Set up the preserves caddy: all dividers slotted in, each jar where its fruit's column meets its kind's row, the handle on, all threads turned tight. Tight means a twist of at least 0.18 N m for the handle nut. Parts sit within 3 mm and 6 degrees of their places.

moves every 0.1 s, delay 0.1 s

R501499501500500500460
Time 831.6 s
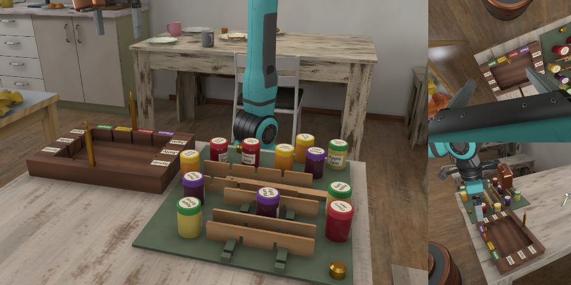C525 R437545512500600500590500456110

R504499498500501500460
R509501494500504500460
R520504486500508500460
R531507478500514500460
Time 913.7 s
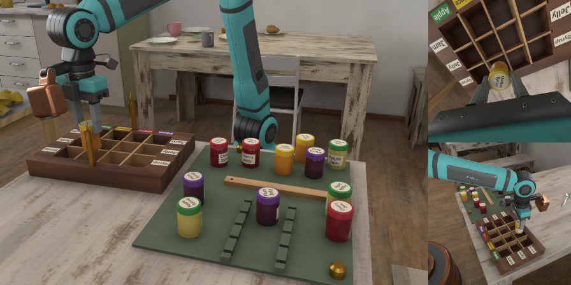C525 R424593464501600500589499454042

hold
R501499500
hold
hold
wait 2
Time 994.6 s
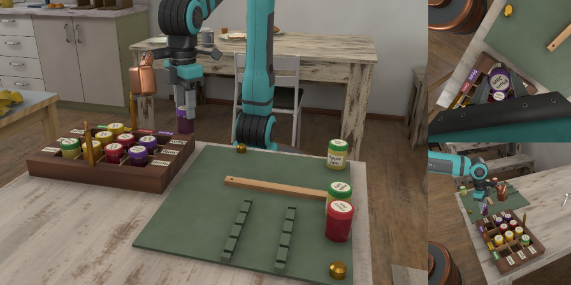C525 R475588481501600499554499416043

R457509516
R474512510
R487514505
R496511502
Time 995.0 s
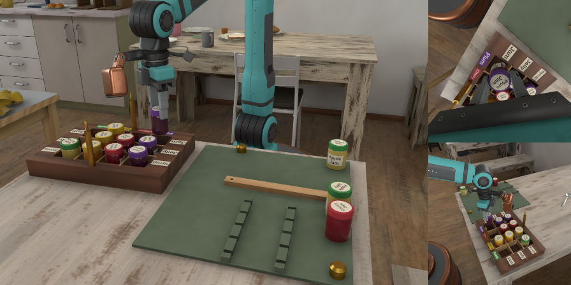C525 R462591485500600500554499416043

R499507501
R500502501
hold
hold
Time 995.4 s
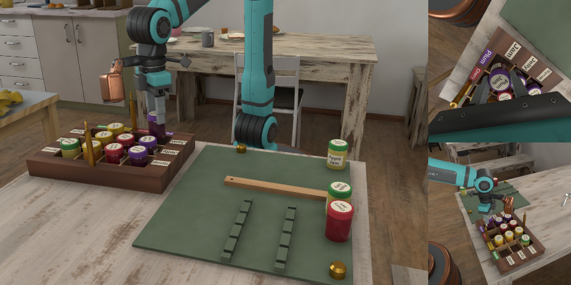C525 R461594485500600500554500416043

hold
hold
R501499500
R502499500
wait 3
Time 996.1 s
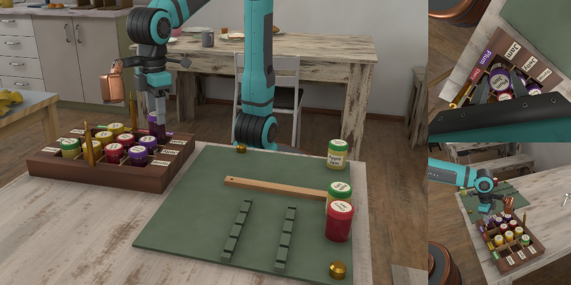C525 R461594485500600500554500416043

hold
R500503501
R500509501
R500519501
R500527500
R500527500
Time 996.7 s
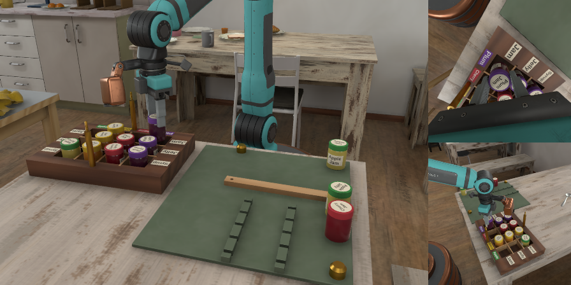C525 R461597485500600500554500416043

R500522501
R501513501
R501507501500501500511
hold
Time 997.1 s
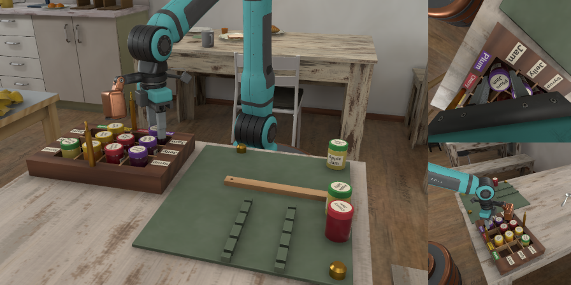C525 R461604485500600500554500416045

hold
hold
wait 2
R500493501
R500485501
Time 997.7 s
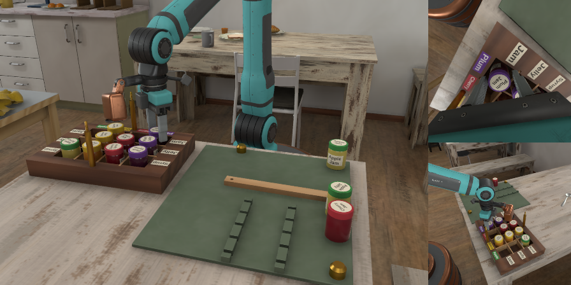C525 R461605485500600500554500416054

R501472500
R503462499500500500506
R509461494
R518466488
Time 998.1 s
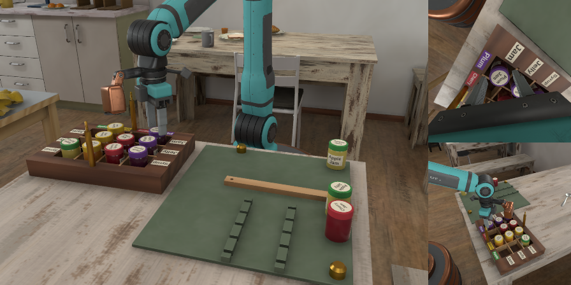C525 R462597485500600500554500416060

R531477477
R543487468
R553494461
R557497457
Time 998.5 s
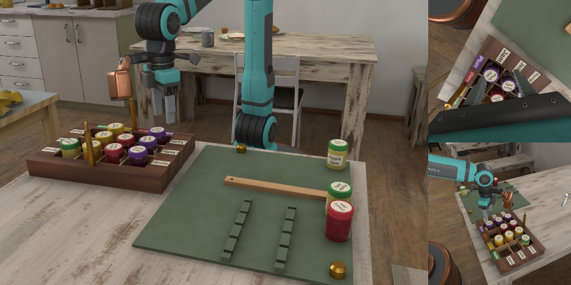C525 R471590478500600500554500416060

R559498456
R560499456
R560499456
R560499456
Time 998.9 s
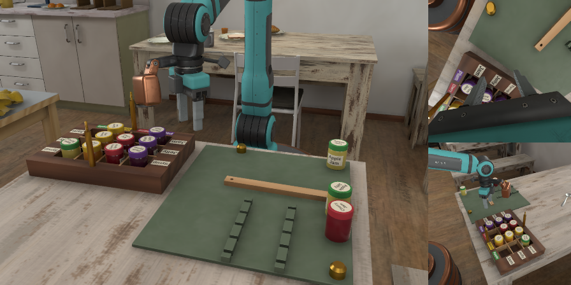C525 R486590466500600500554500416060

R560499455
R560499455
R560500455
R559499455
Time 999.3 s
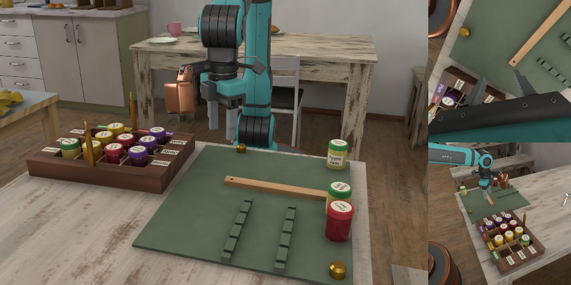C525 R505590452500600501554501416060

R559499456
R559499456
R559499456
R559499456
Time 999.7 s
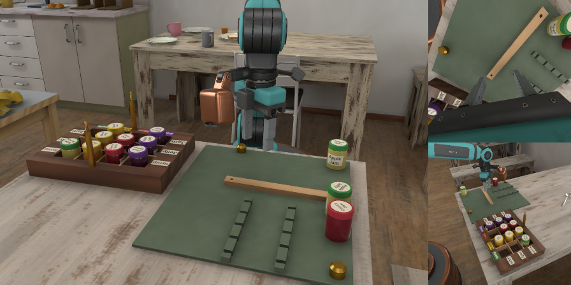C525 R526590437500600500554500416060

R559500456
R558501456
R557502457
R553503460
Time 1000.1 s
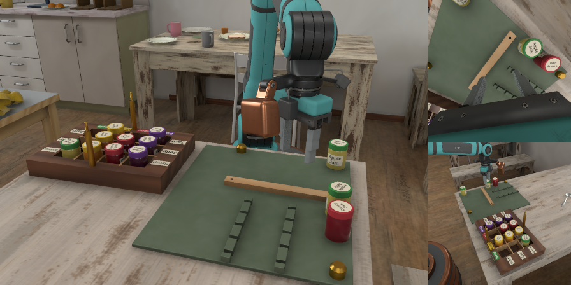C525 R544590423500600500554500416060

R543506469
R531510478
R517513488
R508514495
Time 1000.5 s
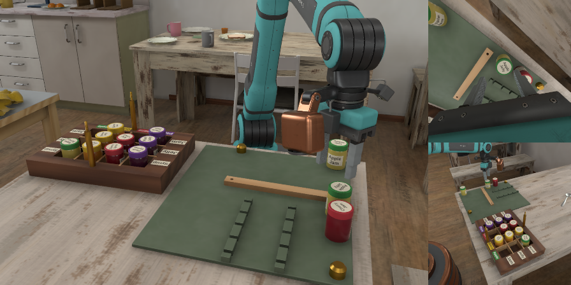C525 R557593413500600500554500416060

R503511499
hold
hold
hold
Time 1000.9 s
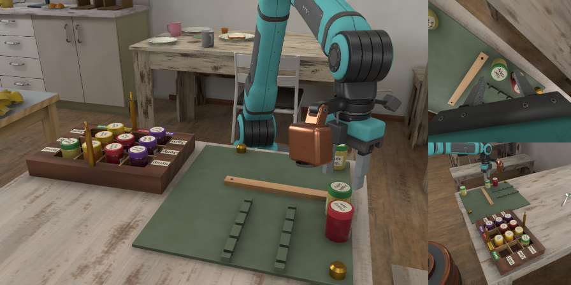C525 R559596412500600500554500416060

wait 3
R499498501
R498498502
hold
hold
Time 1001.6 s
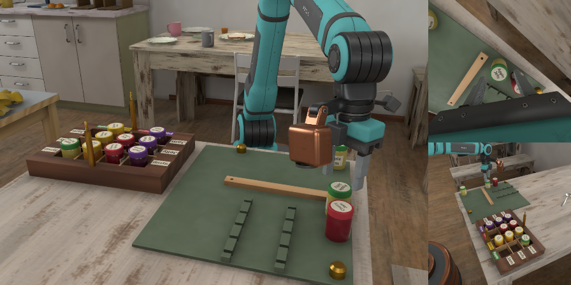C525 R558596412500600500554500416060

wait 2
R500502502
R500506502
R500514502
R500520502
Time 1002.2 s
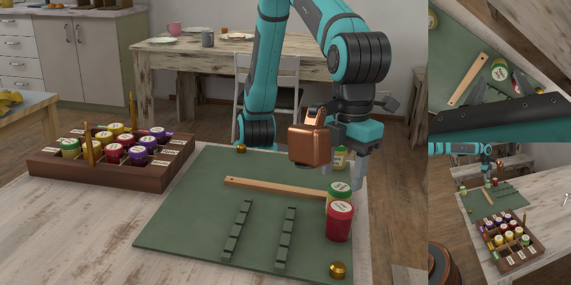C525 R558597412500600500554500416060

R500521501
R500517501
R500509501
hold
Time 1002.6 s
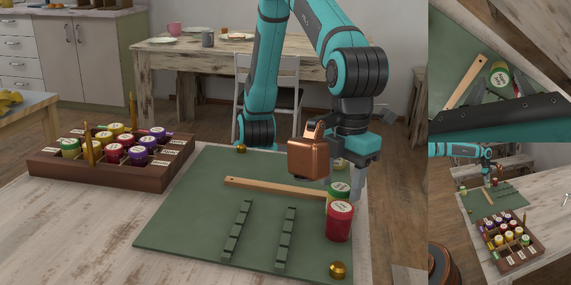C525 R559604412500600500554500416060

hold
R500499501500499501480
hold
R500499501
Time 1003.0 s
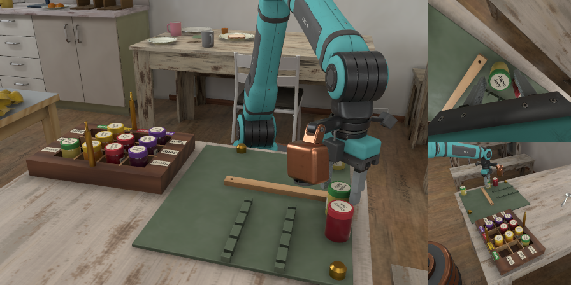C525 R559605412500600500554500416047

hold
hold
R499499502499500500497
hold
hold
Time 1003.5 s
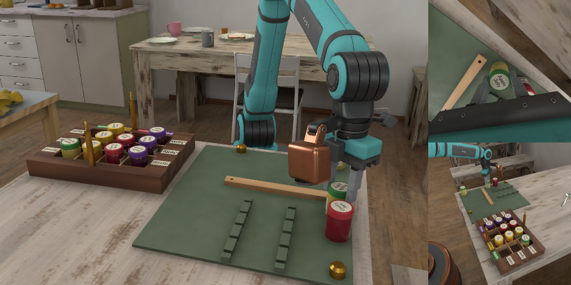C525 R559605413500600500554500416042

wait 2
R499492501
R498484502
R493469504
R485457508
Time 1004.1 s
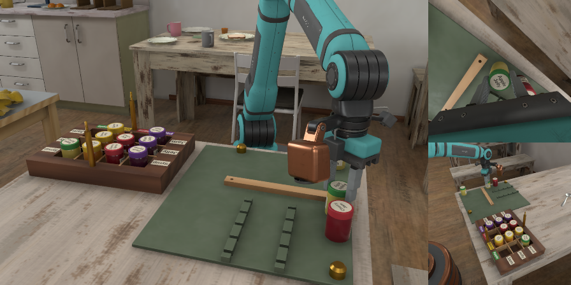C525 R558603413499600500554500416042

R471452515
R458454522
R446464528
R439475532
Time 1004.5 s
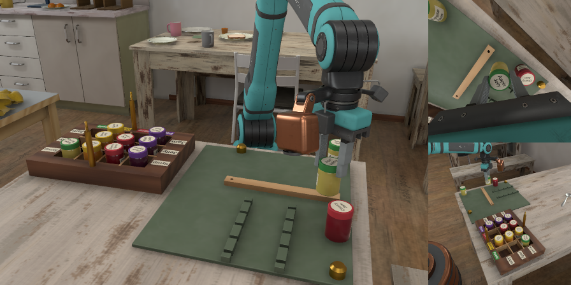C525 R549589417500600499554500416042

R435485534
R433492534
R432496535
R432497535
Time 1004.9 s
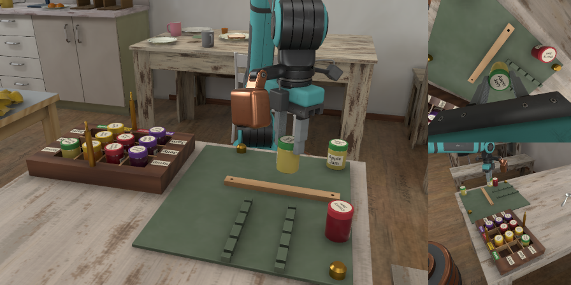C525 R530585427500600499554500416042

R432498535
R432497535
R432498535
R432498535
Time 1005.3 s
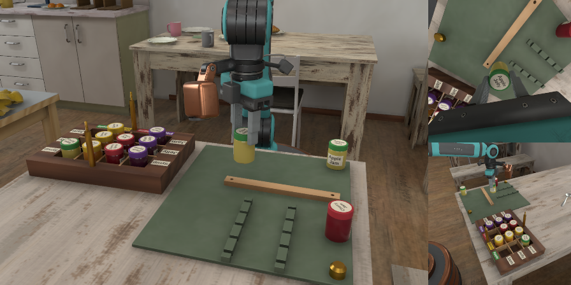C525 R509584437500600499554499416042

R432499535
R432499535
R432499535
R432498535
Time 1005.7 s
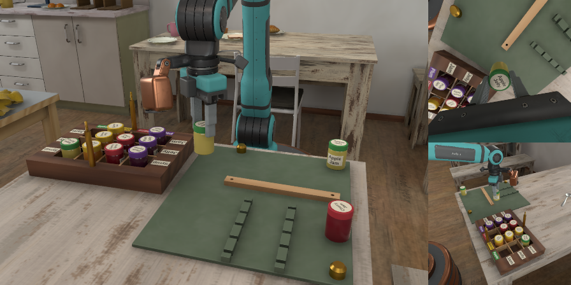C525 R487585447500600499554499416042

R432498535
R432498534
R432499534
R432499534
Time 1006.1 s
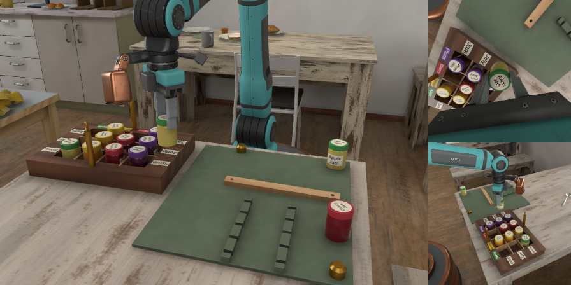C525 R466584457500600499554499416042

R432499535501500500500
R432498535
R432498535
R433498534
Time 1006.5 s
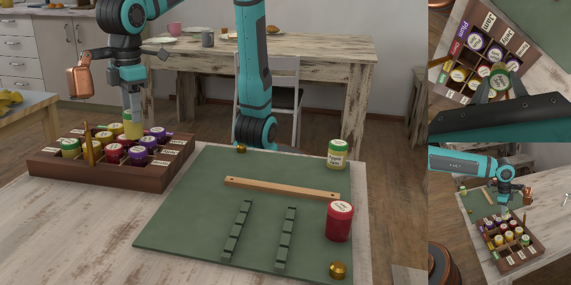C525 R445584468501600500554499416042

R433498534
R435499533
R442501529
R452503524
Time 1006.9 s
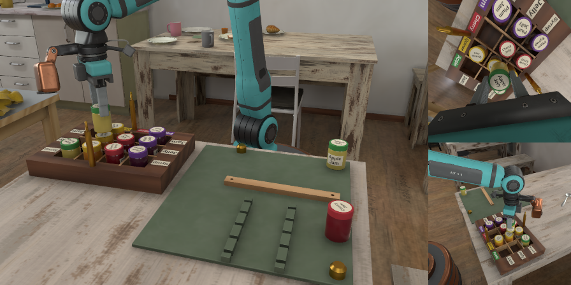C525 R424584478501600500554500416042

R468510516
R482518509
R493522504500500501500
R499522502
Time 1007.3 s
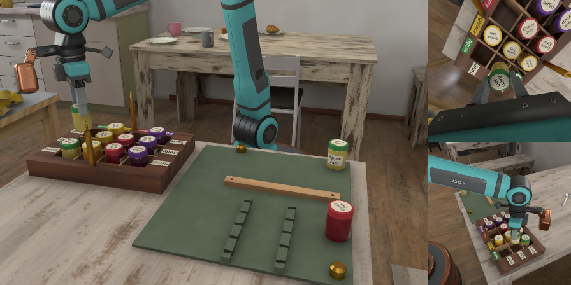C525 R414588483500600500554500416042

R500515501
hold
hold
hold
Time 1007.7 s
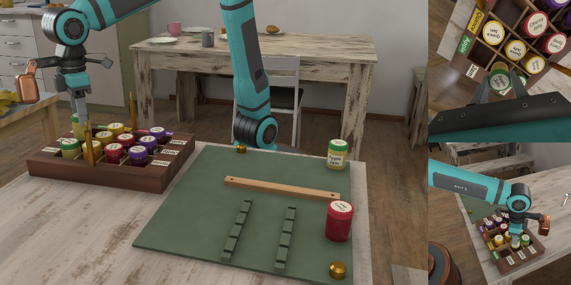C525 R413593483500600500554500416042

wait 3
R502499500
R503499500
hold
R503498500
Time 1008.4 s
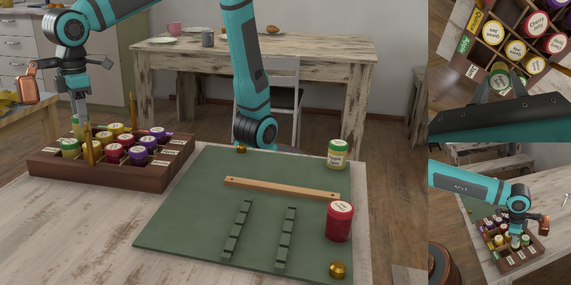C525 R414594483500600500554500416042

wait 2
R501498500
hold
R501501500
R501505500
R501514500
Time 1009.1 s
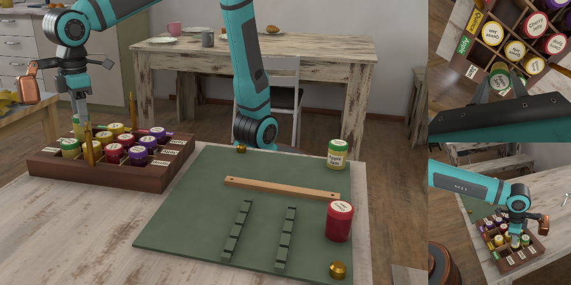C525 R414594483500600500554500416042

R501523500
R501527500
R501525500
R501517501
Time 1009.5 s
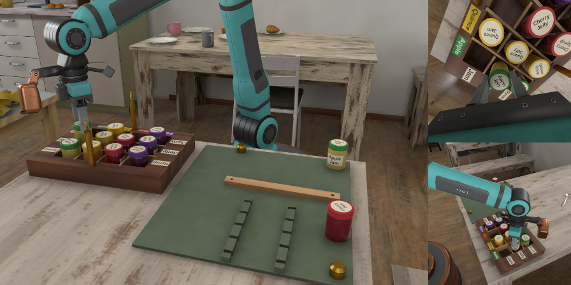C525 R414601483500600500554500416042

R501509500
R501504501500500500512
hold
hold
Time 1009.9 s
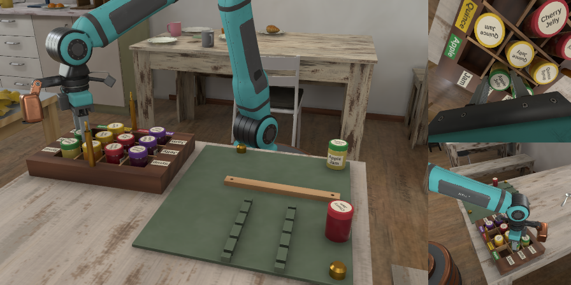C525 R414605483500600500554500416054

hold
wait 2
R501492500
R502484500
R504469500
